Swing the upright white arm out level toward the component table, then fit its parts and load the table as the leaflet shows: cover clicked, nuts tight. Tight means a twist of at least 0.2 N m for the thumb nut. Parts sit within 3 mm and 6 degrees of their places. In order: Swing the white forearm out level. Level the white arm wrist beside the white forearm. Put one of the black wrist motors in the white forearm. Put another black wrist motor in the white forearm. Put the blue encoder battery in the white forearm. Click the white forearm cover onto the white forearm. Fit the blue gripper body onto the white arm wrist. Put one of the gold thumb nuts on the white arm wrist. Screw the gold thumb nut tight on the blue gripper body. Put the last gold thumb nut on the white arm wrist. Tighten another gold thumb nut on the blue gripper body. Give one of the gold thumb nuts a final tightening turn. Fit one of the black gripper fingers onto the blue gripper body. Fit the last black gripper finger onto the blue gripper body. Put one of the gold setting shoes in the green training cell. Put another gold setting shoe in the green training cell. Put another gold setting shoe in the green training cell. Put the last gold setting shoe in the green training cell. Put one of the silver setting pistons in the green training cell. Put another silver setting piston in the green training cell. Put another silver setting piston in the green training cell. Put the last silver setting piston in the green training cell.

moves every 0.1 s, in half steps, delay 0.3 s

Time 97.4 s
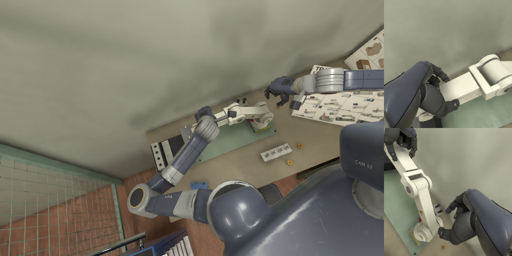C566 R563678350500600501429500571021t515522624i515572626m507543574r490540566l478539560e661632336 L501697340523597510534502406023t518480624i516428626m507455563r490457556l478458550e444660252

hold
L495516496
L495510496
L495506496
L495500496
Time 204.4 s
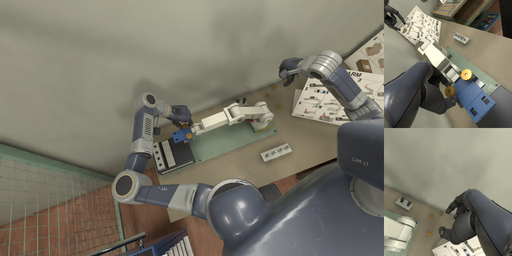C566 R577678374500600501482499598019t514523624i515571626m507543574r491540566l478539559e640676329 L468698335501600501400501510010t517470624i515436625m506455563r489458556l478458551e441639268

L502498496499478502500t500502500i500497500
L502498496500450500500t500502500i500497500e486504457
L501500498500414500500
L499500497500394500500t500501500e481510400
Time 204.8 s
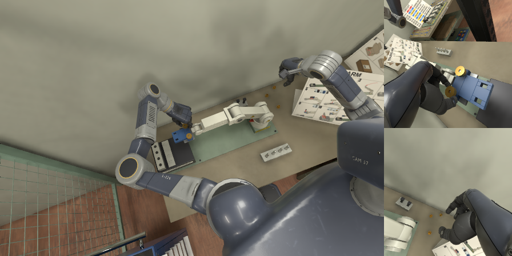C566 R577677374500600501482499598019t514523624i515571626m507543574r491540566l478539559e640676329 L468698335500600500403500525014t517473624i515434625m506455563r489458556l478458551e441639269

L500498496500390500500t499501500m500501505r500501502l501502502
L502498496500398500500t499502500m500501506r500502506l500501503e492490409
L503498499503408499500m500500506r500500505l501502506e495472432
L503498499502416501500m500500502r500500503l500501504e494444454
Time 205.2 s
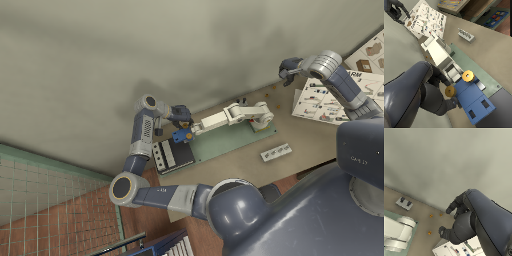C566 R577677374500600501482499598019t514523624i515571626m507543574r491540566l478539559e640676329 L468698335500600499408499462016t517474624i515431625m506455563r489458556l478458551e437640250

L503498499502426501500m500500502r500500502l500500502
L503498499500434500500t499500500m500500502r500500502l500500502
L503500497500438500500m500500502r500500502e497468501
Re500500500 L503500497500438500500m500500502r500500502e499498502
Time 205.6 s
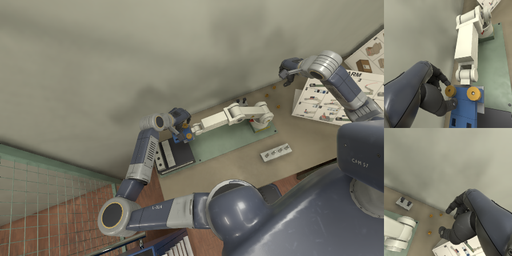C566 R577677374500600501482499598019t514523624i515571626m507543574r491540566l478539559e640676329 L468698335500600499452499412018t516476624i515431625m506456569r490459562l478460557e436630239

L502498496501436498500m500500502l501500501
L501498498500436500500m500500502r500500501l501500501
L500498500502432501500m500500502r500501501
L501498503501416503500m500500502e502550555
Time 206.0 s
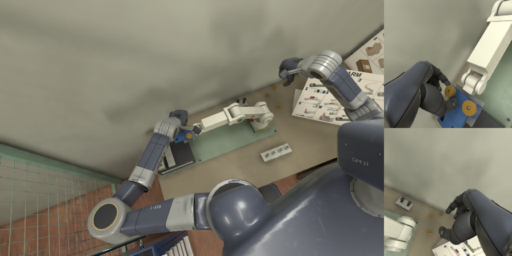C566 R577677374500600501482499598019t514523624i515571626m507543574r491540566l478539559e640676329 L468698335500600499491499400018t515476624i515431625m506457571r490459564l478461558e436627239

L500498500499400502500
L502498501500392500500e518548608
L503500499499398502500
L502500496499436502500
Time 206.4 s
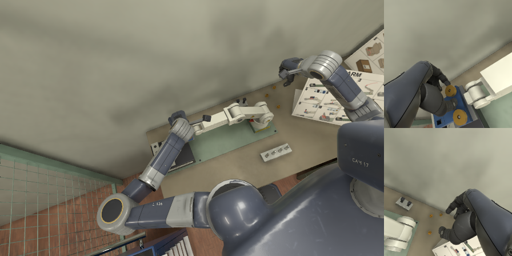C566 R577677374500600501482499598019t514523624i515571626m507543574r491540566l478539559e640676329 L468698335500600500543500410017t515476624i515430625m507457573r490460566l479461559e437636245

L502500496497476501500
hold
Lt500497500i500504500
Lt500496500i500505500
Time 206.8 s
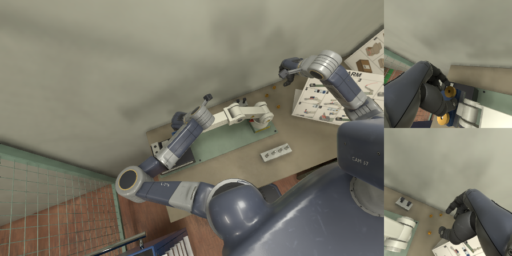C566 R577678374500600501482499598019t514523624i515571626m507543574r491540566l478539559e640676329 L468698335500600501590500456017t515476624i515430625m507457574r490460566l479461559e440645263

Li500505500
Lt500497500i500506500
Lt500497501i500501500
Lt501498500i501505499
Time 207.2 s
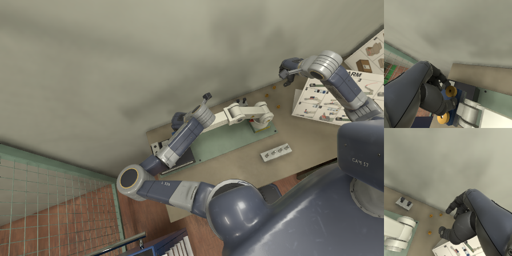C566 R577677374500600501482499598019t514523624i515571626m507543574r491540566l478539559e640676329 L468698335500600500591500458014t515474624i515433626m507457574r490460566l479461559e441645264

Lt501491497i502512496m500500498r500500498l500500499
Lt501484494i503520493m500500497r500500497l500500497
L501500498500506500500t501482494i503521493m500500497
L503498499500542500500t501482494m500500497r500500497l501499498e485478460
L503498499500580500500m500500497r500500497l501499498
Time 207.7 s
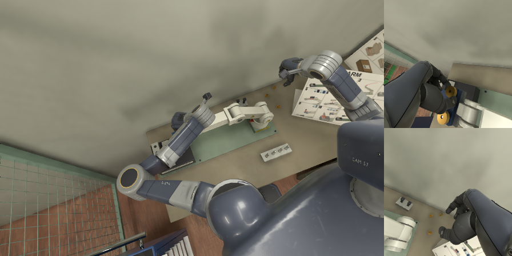C566 R577677374500600501482499598019t514523624i515571626m507543574r491540566l478539559e640676329 L468698335500600500591500458010t515471624i515436625m507457573r490460565l479461559e441645264

L502498496501598498500m500500497l501499498e480460402
L502498496501600498500m500500497r500499497l500500498e487454407
L503498497501590498500e493450431
L503500497501580498500m500500497r500499497l500500498e495434461
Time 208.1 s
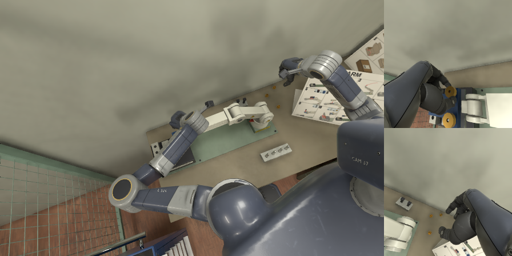C566 R577677374500600501482499598019t514523624i515571626m507543574r491540566l478539559e640676329 L468698335500600499567499426009t515471624i515436625m507456569r490460561l479460555e438641256

L503498499503572499500e499426482
L501498498503564499500t502482495m500500497r500499498l500499498
L500498500500560500500
L500498500500558500500e498534495
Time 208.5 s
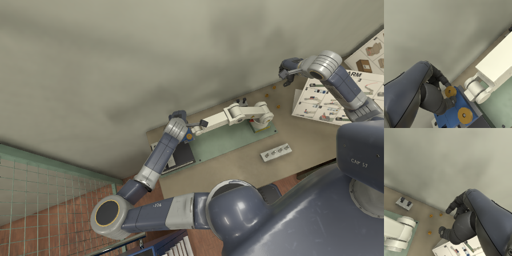C566 R577678374500600501482499598019t514523624i515571626m507543574r491540566l478539559e640676329 L468698335500600499508499400010t515471624i515437625m507456566r490459558l478459553e436629241

L500498500500564500500t501481494m500499499r500499499e501594492
L501498498501574498500e508616506
L502498496501582498500
L501500498500590500500
